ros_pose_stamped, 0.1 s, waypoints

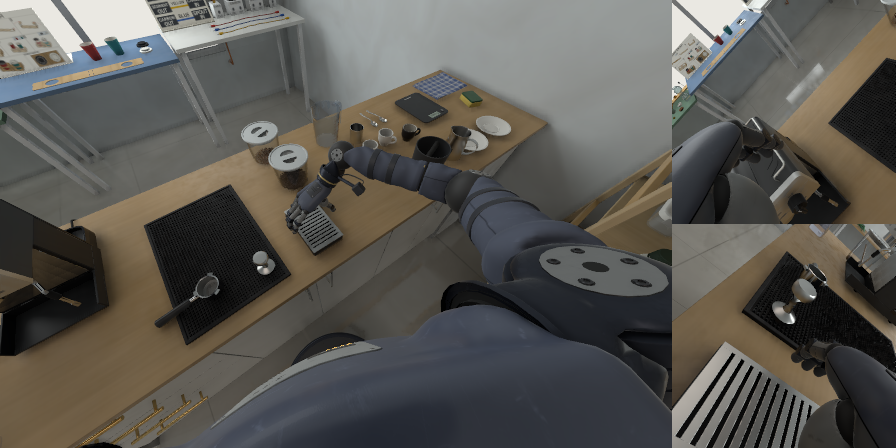R 500 -103 54, -2 5 -100, -23 97 5, 96, tips 15 -25 115, 21 118 116, 4 120 117, -12 120 114, -28 113 96. L 399 467 392, 0 0 -100, -100 0 0, 96, tips 15 12 123, 21 -106 124, 4 -106 125, -13 -107 122, -28 -104 102. Base. Head -21 58. Camera 115 -25 641, 50 -20 -84, -37 -93 0
right_pose: {position: {x: 0.4997, y: -0.1030, z: 0.0536}, orientation: {x: 0.117, y: -0.993, z: -0.025, w: 0.005}}
right_gripper: {position: 0.0960}
right_thumb: {thumb_x: 0.0152, thumb_y: -0.0250, thumb_z: 0.1155}
right_index: {index_x: 0.0215, index_y: 0.1185, index_z: 0.1158}
right_middle: {middle_x: 0.0042, middle_y: 0.1197, middle_z: 0.1172}
right_ring: {ring_x: -0.0123, ring_y: 0.1200, ring_z: 0.1139}
right_little: {little_x: -0.0277, little_y: 0.1128, little_z: 0.0960}
left_pose: {position: {x: 0.3990, y: 0.4674, z: 0.3920}, orientation: {x: 0.707, y: -0.707, z: 0.000, w: 0.000}}
left_gripper: {position: 0.0960}
left_thumb: {thumb_x: 0.0150, thumb_y: 0.0120, thumb_z: 0.1231}
left_index: {index_x: 0.0211, index_y: -0.1057, index_z: 0.1242}
left_middle: {middle_x: 0.0039, middle_y: -0.1062, middle_z: 0.1253}
left_ring: {ring_x: -0.0126, ring_y: -0.1069, ring_z: 0.1215}
left_little: {little_x: -0.0282, little_y: -0.1044, little_z: 0.1022}
base: {forward: 0.0000, left: 0.0000, turn_left: 0.000}
head: {pan: -0.375, tilt: 1.005}

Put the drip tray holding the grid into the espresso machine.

right_pose: {position: {x: 0.4998, y: -0.1029, z: 0.0497}, orientation: {x: 0.117, y: -0.993, z: -0.025, w: 0.005}}
right_thumb: {thumb_x: 0.0151, thumb_y: -0.0253, thumb_z: 0.1154}
right_index: {index_x: 0.0214, index_y: 0.1186, index_z: 0.1162}
right_middle: {middle_x: 0.0043, middle_y: 0.1198, middle_z: 0.1173}
right_ring: {ring_x: -0.0122, ring_y: 0.1196, ring_z: 0.1144}
right_little: {little_x: -0.0280, little_y: 0.1150, little_z: 0.0935}
left_pose: {position: {x: 0.3992, y: 0.4676, z: 0.3919}, orientation: {x: 0.707, y: -0.707, z: 0.000, w: 0.000}}
base: {forward: -0.0001, left: 0.0000, turn_left: 0.000}
